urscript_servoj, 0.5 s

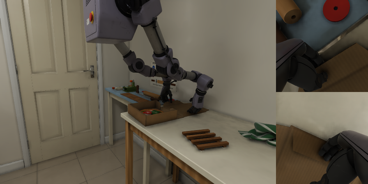R joints 34 -14 46 10 -75 108, 591 -26 50, 17 85 -50, -12 -49 -87, 57, tips 15 10 124, 24 83 125, 5 80 126, -14 86 122, -36 85 110. L joints 33 -6 48 -2 -81 97, 571 176 26, 3 -65 -76, 5 -76 65, 0, tips 16 -46 121, 22 -61 125, 5 -61 125, -12 -63 122, -33 -68 109. Torso joints 571. Base. Camera -250 -736 370, 48 85 -22, 87 -49 2
servoj([0.5980, -0.2518, 0.8101, 0.1811, -1.3053, 1.8827]) # right
rq_move(103) # right
set_thumb([0.015, 0.010, 0.124]) # right
set_index([0.024, 0.083, 0.125]) # right
set_middle([0.005, 0.080, 0.126]) # right
set_ring([-0.014, 0.086, 0.122]) # right
set_little([-0.036, 0.085, 0.110]) # right
servoj([0.5713, -0.1114, 0.8458, -0.0358, -1.4201, 1.6906]) # left
rq_move(255) # left
set_thumb([0.016, -0.046, 0.121]) # left
set_index([0.022, -0.061, 0.125]) # left
set_middle([0.005, -0.061, 0.125]) # left
set_ring([-0.012, -0.063, 0.122]) # left
set_little([-0.033, -0.068, 0.109]) # left
set_torso([0.571])
set_base([0.000, 0.000, 0.0000])

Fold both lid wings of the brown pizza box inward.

servoj([0.5890, -0.2462, 0.7849, 0.2145, -1.2555, 1.8484]) # right
rq_move(48) # right
set_thumb([0.015, 0.009, 0.124]) # right
set_index([0.025, 0.094, 0.125]) # right
set_middle([0.005, 0.112, 0.123]) # right
set_ring([-0.014, 0.088, 0.122]) # right
servoj([0.5567, -0.1009, 0.9024, 0.0279, -1.4496, 1.6918]) # left
rq_move(225) # left
set_thumb([0.016, -0.037, 0.122]) # left
set_index([0.022, -0.064, 0.125]) # left
set_middle([0.005, -0.064, 0.125]) # left
set_ring([-0.012, -0.066, 0.121]) # left
set_little([-0.033, -0.073, 0.109]) # left
set_torso([0.570])
set_base([0.000, 0.000, 0.0001])
